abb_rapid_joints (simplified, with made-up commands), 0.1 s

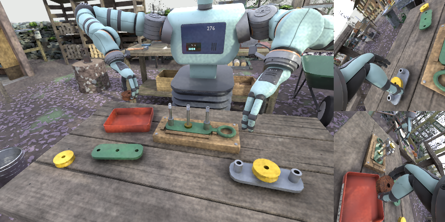R joints 90 94 -87 130 102 -39 5, 436 -219 131, 10 -2 -99, 52 85 3, 44, tips 13 10 104, 19 66 105, 3 67 106. L joints 71 63 -49 107 90 -79 54, 559 169 151, 0 0 -100, -89 46 0, 72, tips 13 3 105, 18 -82 105, 3 -82 105. Torso joints 211. Base. Camera 932 79 377, -82 -27 -50, -28 96 -7
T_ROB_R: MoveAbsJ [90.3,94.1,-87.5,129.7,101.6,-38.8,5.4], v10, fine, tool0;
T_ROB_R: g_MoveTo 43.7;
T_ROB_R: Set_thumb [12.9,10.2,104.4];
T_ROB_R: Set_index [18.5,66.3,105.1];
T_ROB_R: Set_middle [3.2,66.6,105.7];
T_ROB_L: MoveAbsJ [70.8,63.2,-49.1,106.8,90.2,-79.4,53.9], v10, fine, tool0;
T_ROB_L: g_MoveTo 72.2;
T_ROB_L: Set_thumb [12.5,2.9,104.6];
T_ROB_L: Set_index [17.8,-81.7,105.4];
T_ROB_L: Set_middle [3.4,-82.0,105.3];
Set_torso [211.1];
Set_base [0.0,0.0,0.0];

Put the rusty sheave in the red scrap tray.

T_ROB_R: MoveAbsJ [86.6,92.8,-92.7,126.9,100.6,-31.7,-7.3], v300, fine, tool0;
T_ROB_R: g_MoveTo 29.0;
T_ROB_R: Set_thumb [14.1,31.8,100.5];
T_ROB_R: Set_index [17.0,52.0,102.4];
T_ROB_R: Set_middle [4.1,56.5,103.3];
T_ROB_L: MoveAbsJ [72.5,62.5,-50.9,104.9,86.6,-82.5,63.5], v100, fine, tool0;
T_ROB_L: g_MoveTo 72.7;
T_ROB_L: Set_thumb [12.6,2.9,104.6];
T_ROB_L: Set_index [17.8,-81.6,105.4];
T_ROB_L: Set_middle [3.4,-82.4,105.5];
Set_torso [210.1];
Set_base [0.1,0.1,0.0];
